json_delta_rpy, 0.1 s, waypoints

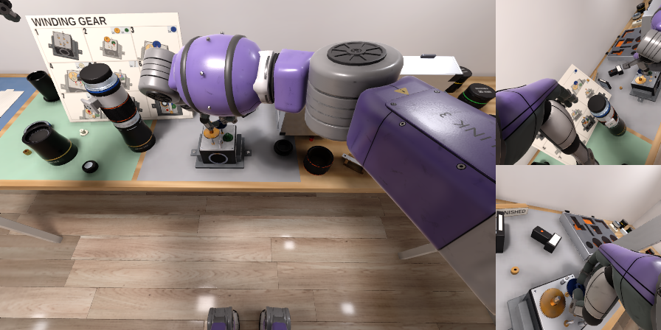R 531 70 112, 0 0 -100, 60 -80 0, 2, tips 18 34 107, 19 57 107, 6 44 69, -10 41 60. L 482 422 373, 0 0 -100, -86 50 0, 96, tips 15 12 123, 21 -106 124, 4 -106 125, -13 -107 122. Base. Head 0 57. Camera 139 0 522, 54 0 -84, 0 -100 0

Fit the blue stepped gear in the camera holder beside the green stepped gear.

{"right": {"position": {"x": 0.0, "y": 0.0, "z": -17.0}, "rotation": {"roll": 0.1, "pitch": -0.3, "yaw": 0.2}, "grip": 0.00, "thumb": {"thumb_x": 0.0, "thumb_y": 0.7, "thumb_z": -1.2}, "index": {"index_x": 0.3, "index_y": -2.5, "index_z": -1.2}, "middle": {"middle_x": 0.0, "middle_y": -0.4, "middle_z": 0.4}, "ring": {"ring_x": 0.0, "ring_y": -0.5, "ring_z": 0.3}}, "left": {"position": {"x": -0.1, "y": -0.2, "z": 0.3}}, "base": {"forward": 0.1, "left": 0.6, "turn_left": 0.0}, "head": {"pan": 0.8, "tilt": -0.4}}
